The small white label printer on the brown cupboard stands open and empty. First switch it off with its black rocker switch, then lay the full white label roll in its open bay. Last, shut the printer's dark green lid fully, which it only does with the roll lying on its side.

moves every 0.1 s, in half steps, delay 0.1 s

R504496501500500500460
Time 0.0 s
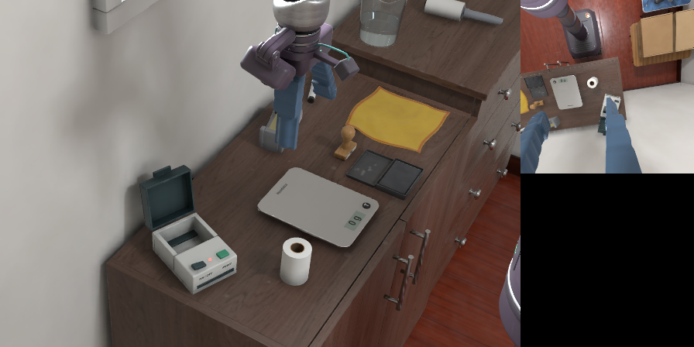C540 R525712520501600500449501414116e575602520

R495510503500504500460
R480532504502512499461
R464558508505516497500
R455578510506516495500
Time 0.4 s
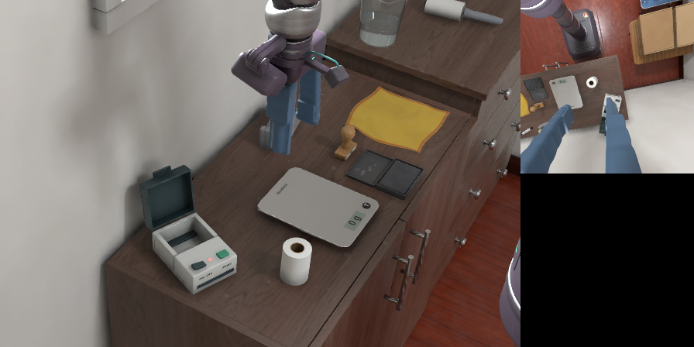C540 R521720521503600502443503418071e568608519

R450586512505516497500
R447590511504516499500
R448596512504516499500
R447596511506516502500
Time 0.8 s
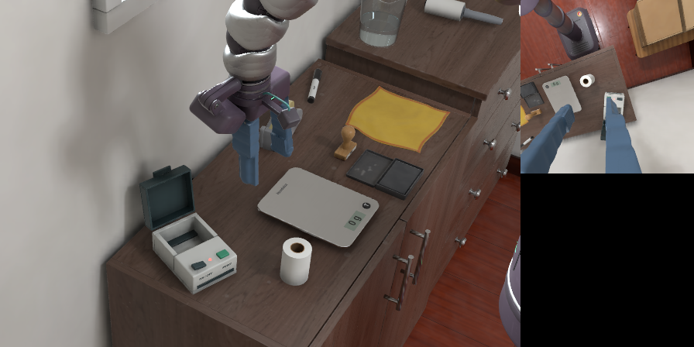C540 R509740524508600504434509426071e552628517

R447594511506514502500
R451594510506514502500
R455596512506512502500
R457596512503512503500
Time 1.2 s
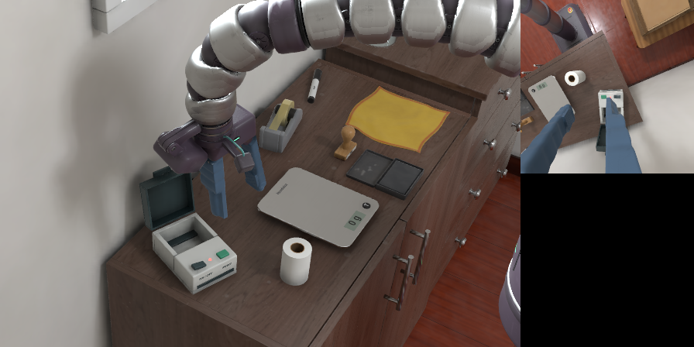C540 R498762526511599507426513434071e540653514

R461590511503510503500
R471578508503508503500
R473574507503508503500e485598516
R482562505
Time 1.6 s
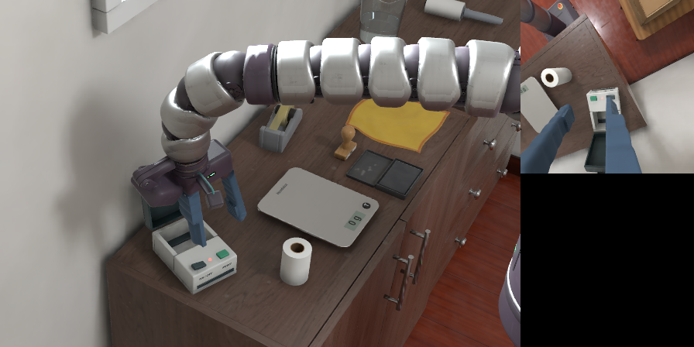C540 R491780528513599509422515440071e534677515

R491550503
R496528499
R502510501
hold
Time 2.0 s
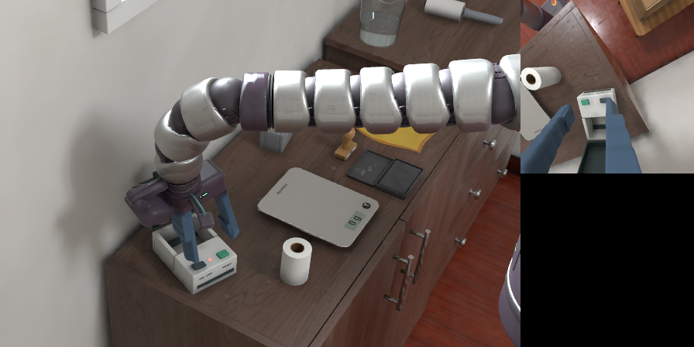C540 R489788528512599509421515440071e534687516

hold
R500496500
hold
hold
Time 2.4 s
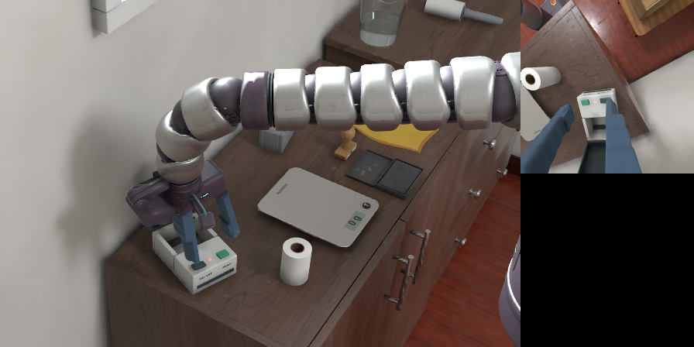C540 R489788528511599509421514440071e534686516

hold
R504494501
R504492501
hold
hold
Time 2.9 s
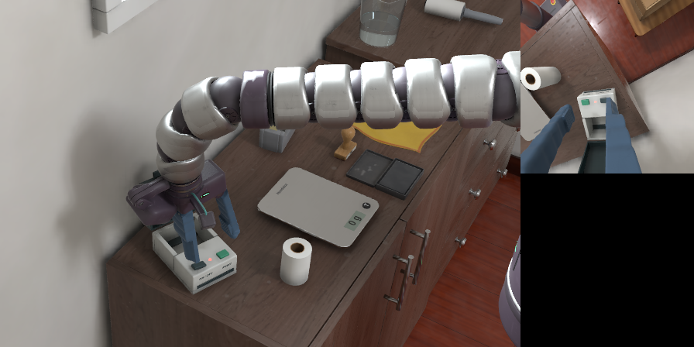C540 R489788528511599509421514440071e534685516

R505522506
R505544510
R504542507
R503522503499498502500
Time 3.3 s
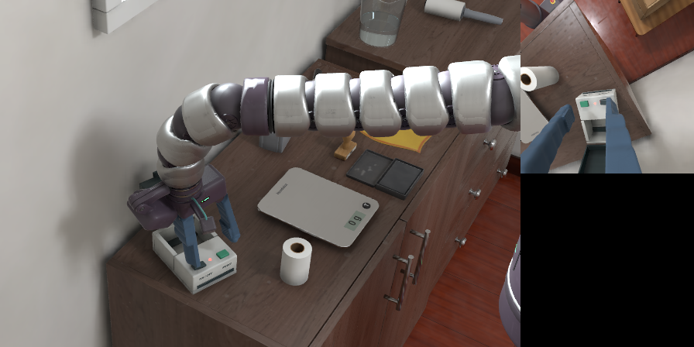C540 R489793529512599509421514440071e534692517

hold
R506500502
hold
hold
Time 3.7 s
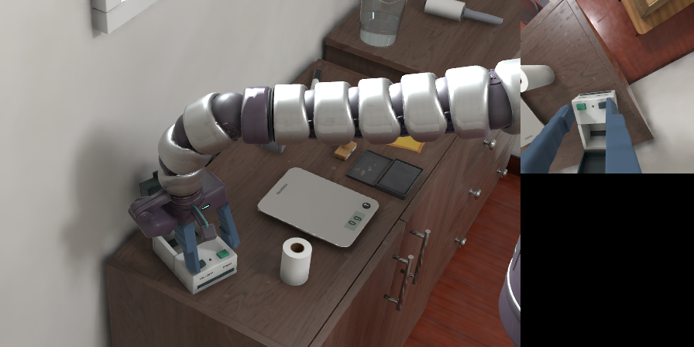C540 R490796529511599508422514439071e535694517

R505490504503502503500
R513484500505502504500e500450479
R516478496505500506500
R519478493505500506500
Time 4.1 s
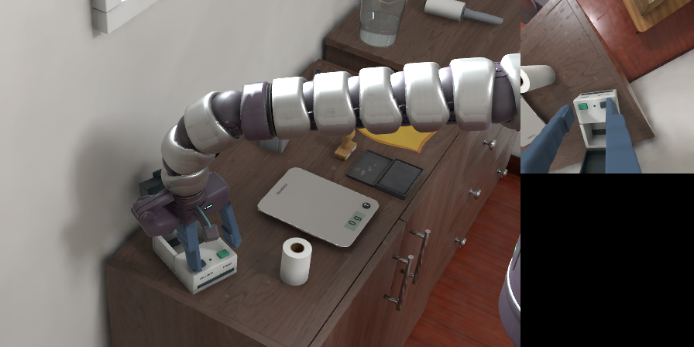C540 R491795529509599511421513440071e535684514

R516476496505502506500
R515478498507502506500
R523480499508502507500
R535484496510502509500
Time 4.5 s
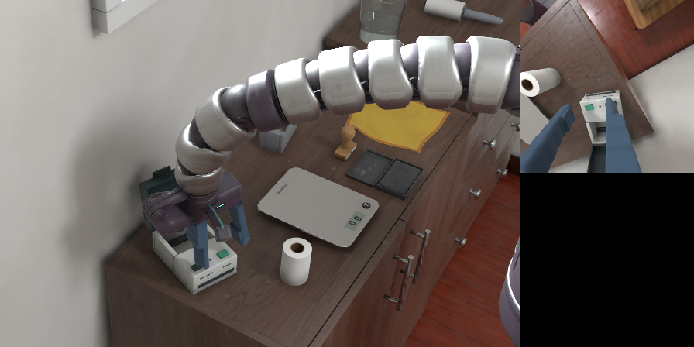C540 R494791528504599515420512441071e537673511

R537484494513502512500
R542486492514502510500
R540486491513502512500
R542486494513502512500
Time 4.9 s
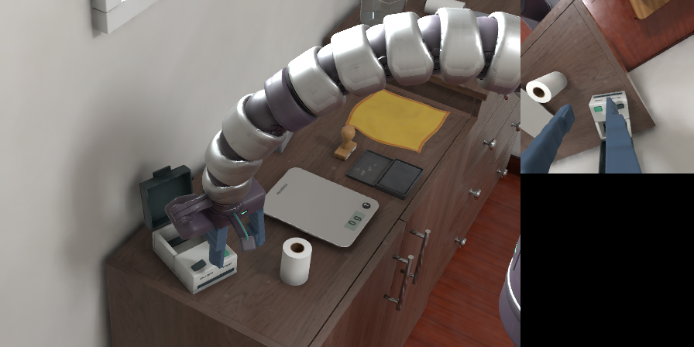C540 R502789527495597524418510443071e543663505

R544488492513504512500
R546494493513504512500
R548494492513504512500
R550494494512504510500
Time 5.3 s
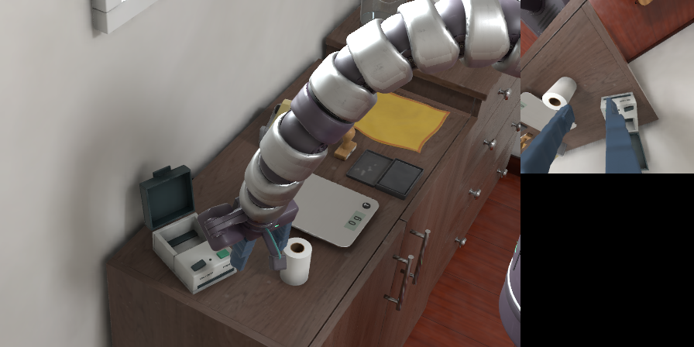C540 R512787525486593534416507445071e550660494

R548496493513504512500
R551498497513504512500e547520426
R548500493513504512500
R549502496513504512500
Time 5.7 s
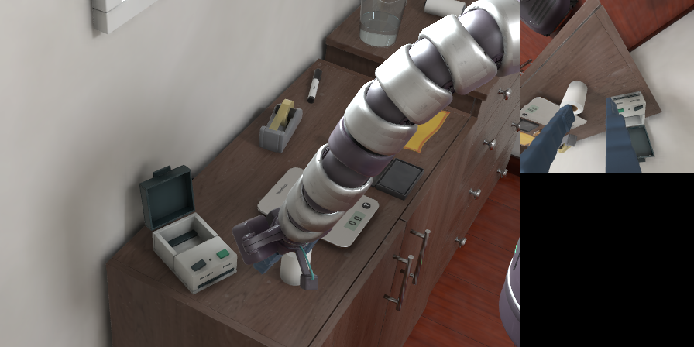C540 R522787523477587544415504448071e562664477

R547502495513504512500
R549504498514504510500
R547514504512502510500
R538518505510502509500e541544466
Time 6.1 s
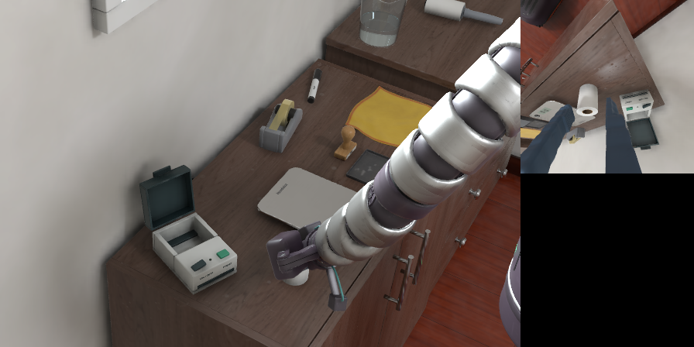C540 R532788522470579553414500450071e578674463

R520510502
R507500498
hold
hold
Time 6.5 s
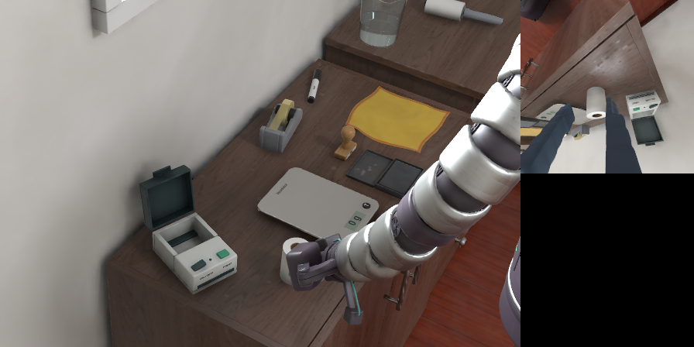C540 R536791523467576556413499450071e580677461

R496516513
R488534528e466526544
R485542535501500498500e457530554
R490540534e461530553
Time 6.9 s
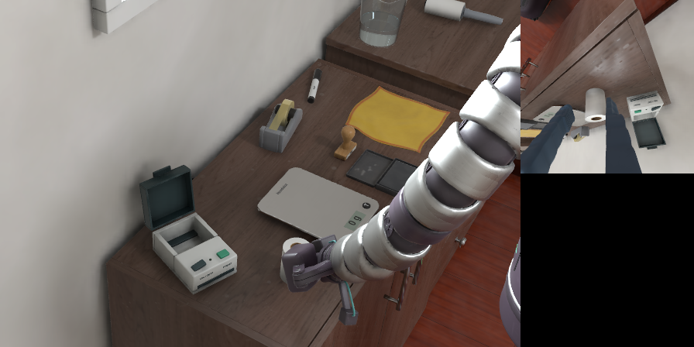C540 R534796527468576556413500450071e573681469

R493530529e473526542
R499522523
R502512513
hold
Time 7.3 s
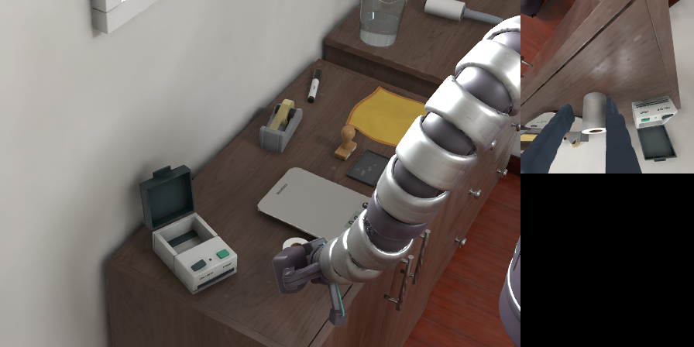C540 R532803532469577556413501451071e570686476

hold
R501498504500500500478
R500498506
R501496504
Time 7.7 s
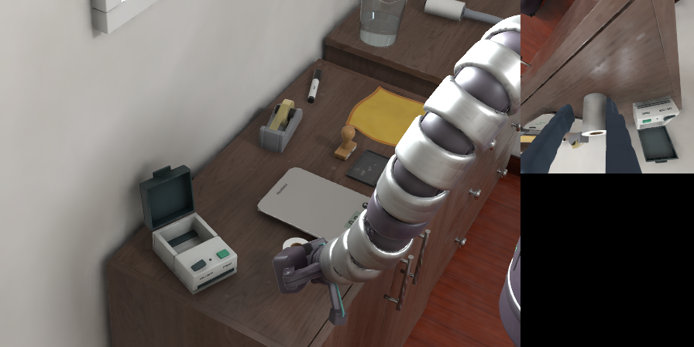C540 R532803533469577556413501451067e569686477

R501492502
R499472502496504501500
R497452503489508501500
R490438505478516504493
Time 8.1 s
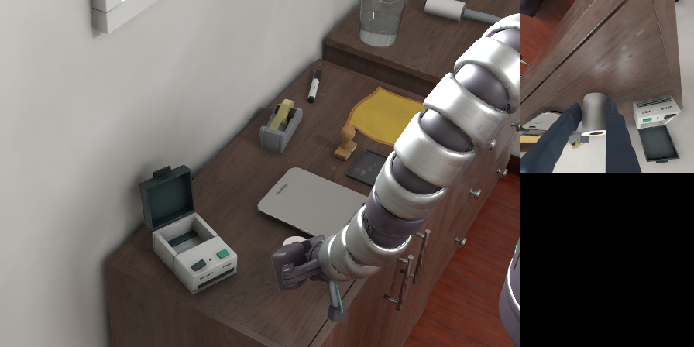C540 R532800533469578555412499452054e569680476

R482438503465524506504
R477444508458528506500
R471454508458528506500
R471466508462526507500
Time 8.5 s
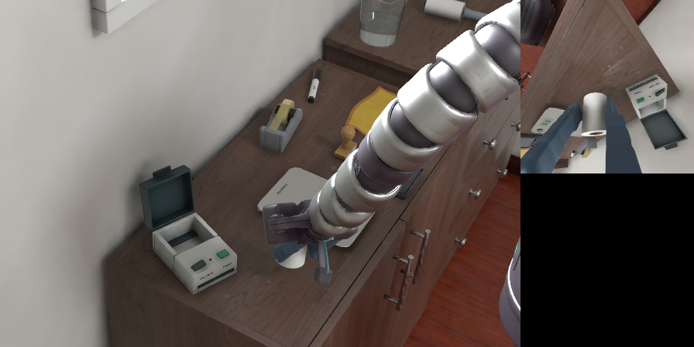C540 R527788535474589538406485471054e562661490

R474472509469520507500
R477476508471518506500
R479482506474516505500
R481486507478514504500
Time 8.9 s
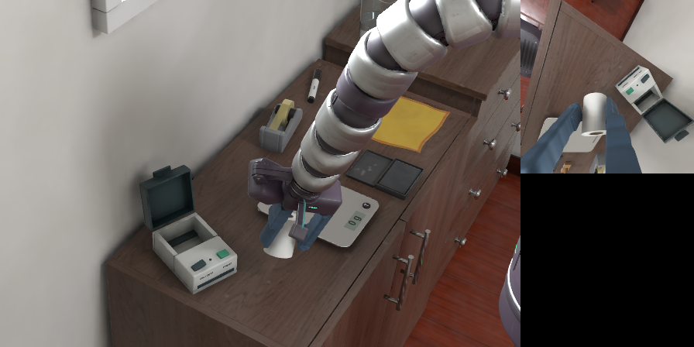C540 R521783537475595520403476491054e557651513

R483486507480514504500e497488579
R483484507482514505500
R479484508482512505500
R483488507482510503500
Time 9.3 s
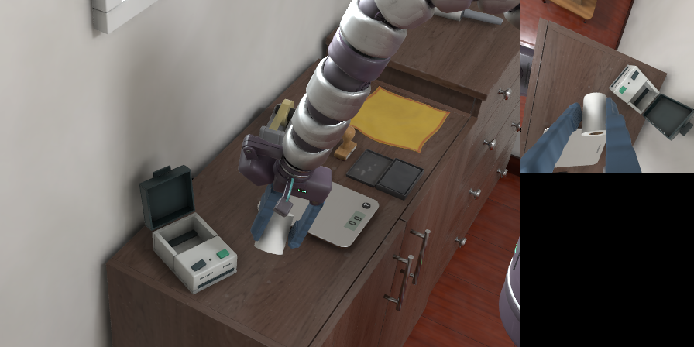C540 R516781538474596509404473505054e558648531

R486490506484510504500
R485490508486510504500
R484490510486512504500
R483490507486512504500e525522528
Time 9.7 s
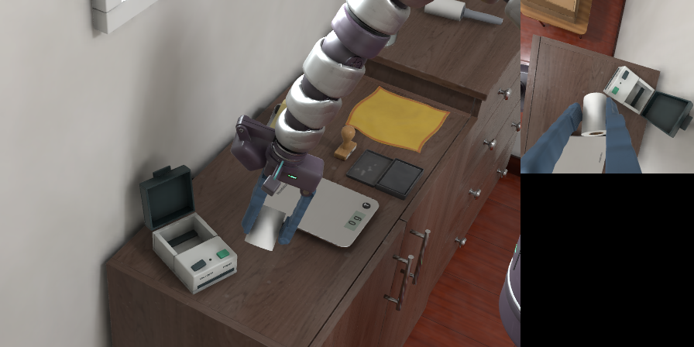C540 R514780540472596500405473515054e562650543

R483492509482512503500e522528523
R480494513480514502500e516526515
R477494514480516504500e507526511
R473494513477518506500e499526510
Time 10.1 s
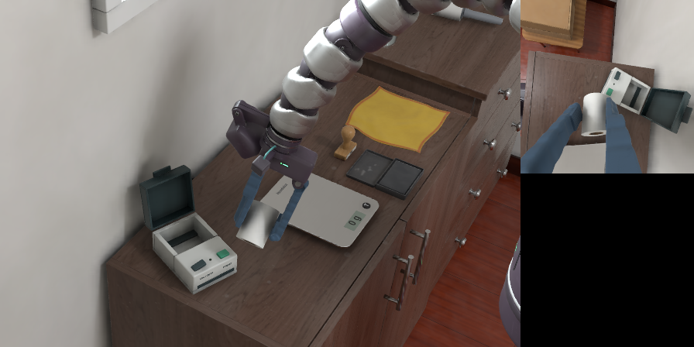C540 R510779542470595488408474529054e569656549

R468494516472520504500e486530512
R456490520469524507500e478536518
R450494521464526508500e477544529
R447496524459530511500e477558541
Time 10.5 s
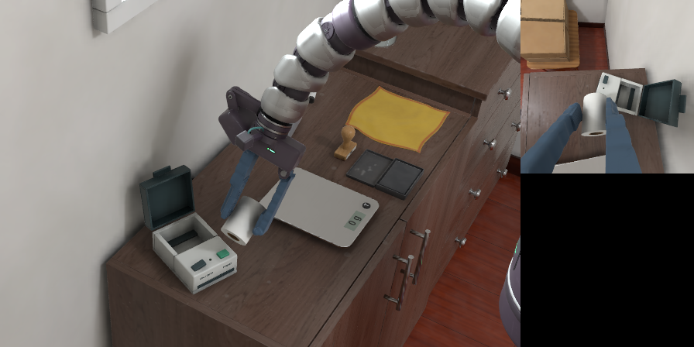C540 R502778545464590473414480548054e567662552

R444498527457532512500e482568547
R444502527457530510500e483576551
R442508526457530510500e483582556
R442514526459528511500
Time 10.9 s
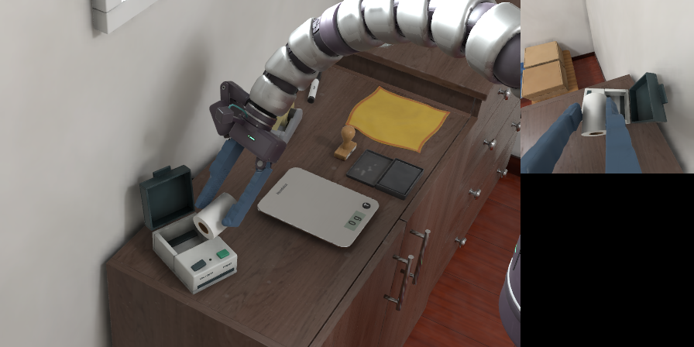C540 R487779551450574456430495571054e561680564

R456522522474520509500
R468530509488510505500
R484518506
R496506501
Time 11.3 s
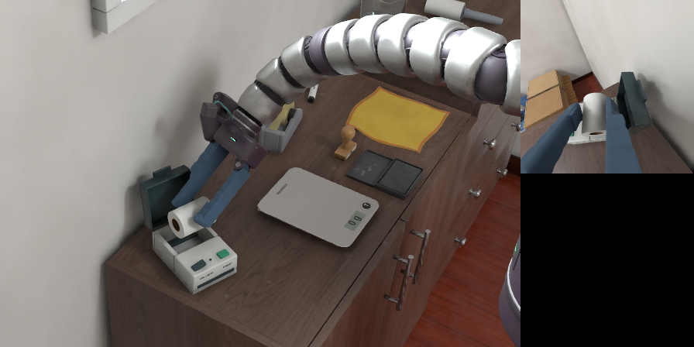C540 R478785555442564450438505578054e559695567

hold
R504498499
hold
R504498499499500498500
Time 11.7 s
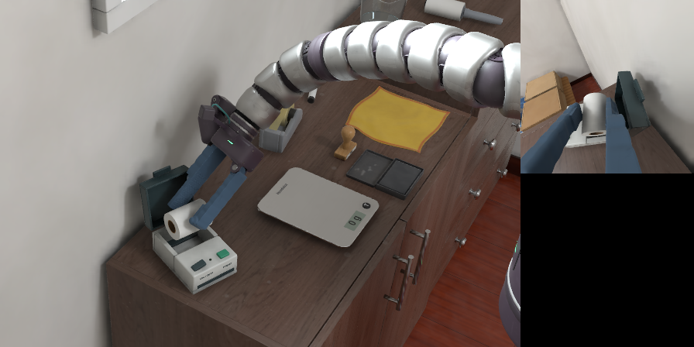C540 R478785555441564450439505579054e559695567

hold
R502496501
R502496501
R501506496e496506505
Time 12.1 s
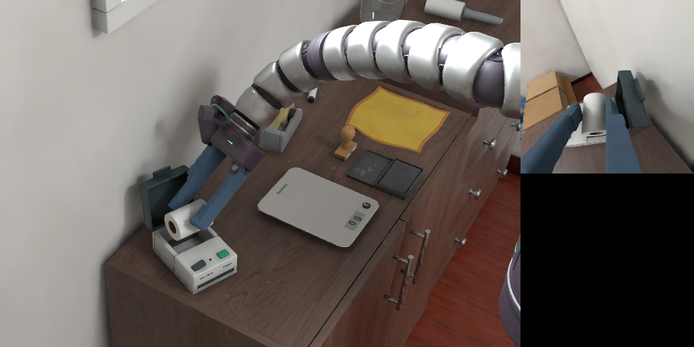C540 R478786555442564450439506579054e559696567

R498520493499500502500e497510511
R499526496e497522510
R502528499e499530510
R505530497e501528511
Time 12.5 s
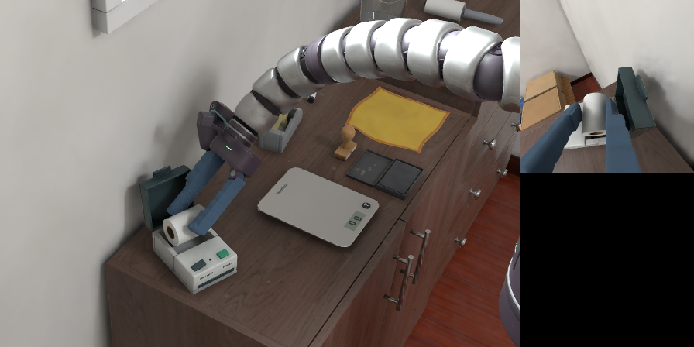C540 R477791554442564450438506578054e558700569

R502518499e501520511
R502508501e501512504
hold
hold
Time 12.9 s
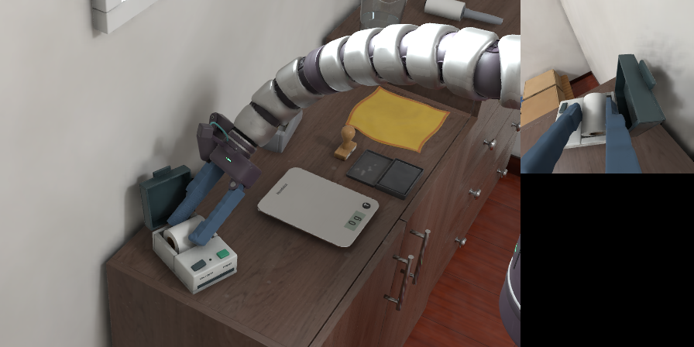C540 R477796554441564450438506579054e558702571

hold
R501496498502500501511
hold
R502496501500500500500
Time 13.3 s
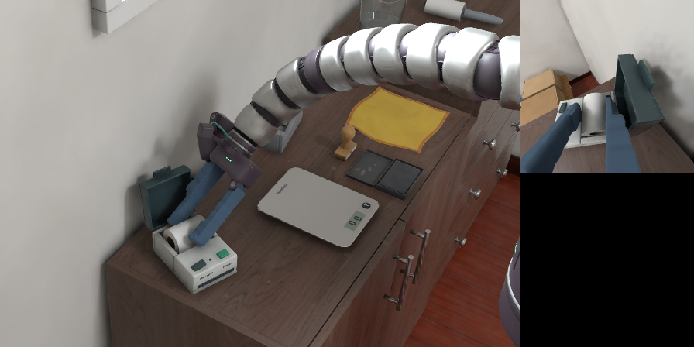C540 R477795554441564450439505579064e558702570

hold
hold
hold
R502462499502500499500
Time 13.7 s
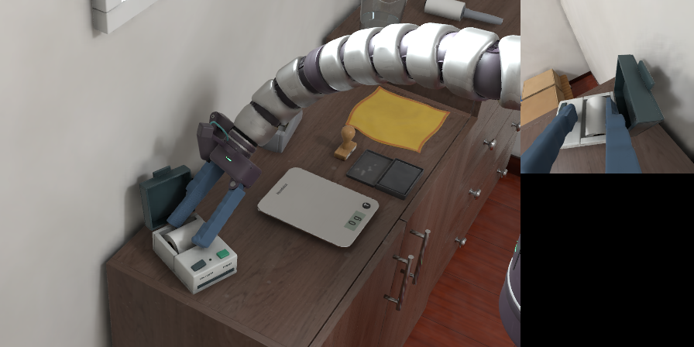C540 R477795554441564450439505579065e558702571

R502428501507502498500
R501412502516504494500
R502412499524504490500
R500416500531506488500e498388430
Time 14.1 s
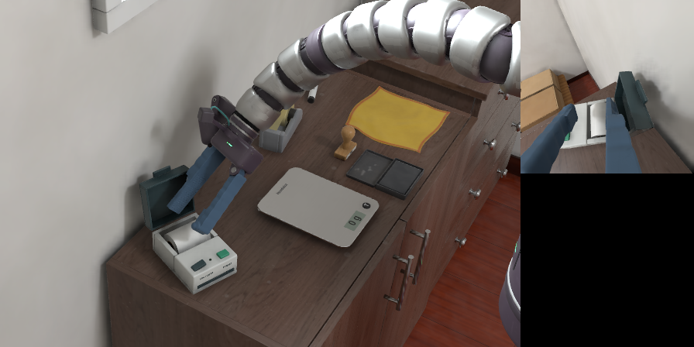C540 R477781554441569457441500581065e558678568

R500424506540508485500e497394413
R502432509550510479500e492386410
R496444513547510483500e480408427
R493464525542510485500e469440436
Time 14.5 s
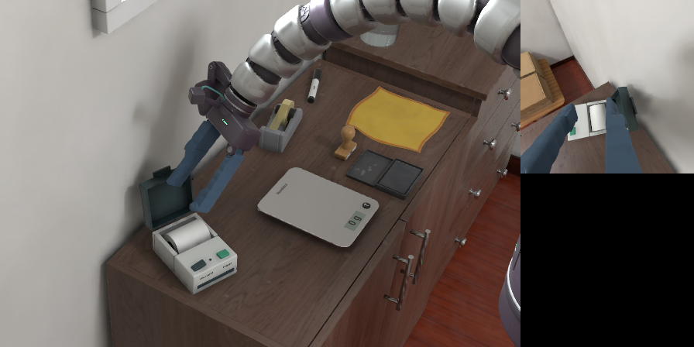C540 R477767556448584483445482581065e557657552

R493474523542510485500e462458430
R491482529542510485500
R490484534541510487500
R489496545544510486500
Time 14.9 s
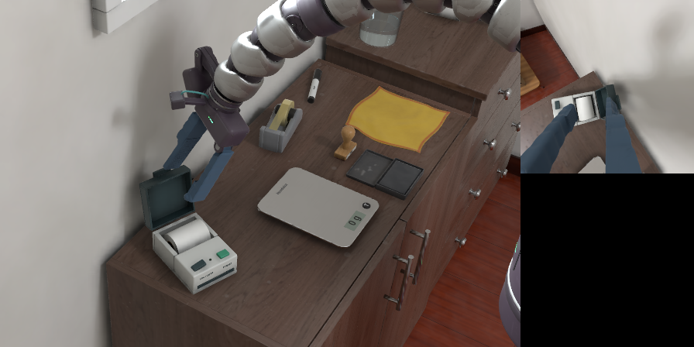C540 R475763562458590513447464577065e549650538

R485508556548512485500
R487526559538510491500
R489538551520506498500
R500548535
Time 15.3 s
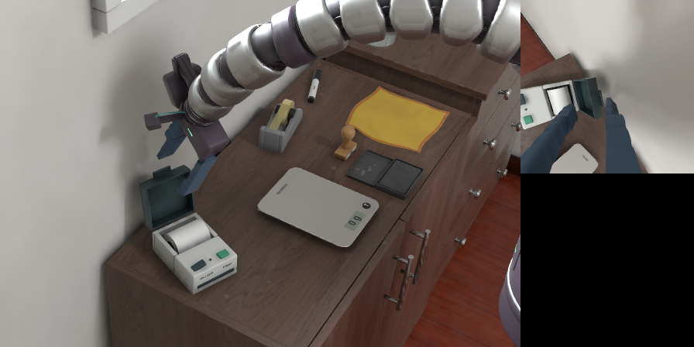C540 R472766573467585540448448567065e542662530

R504544516
R516522488499500498500
R525494464492500493500
R533478447484500489500
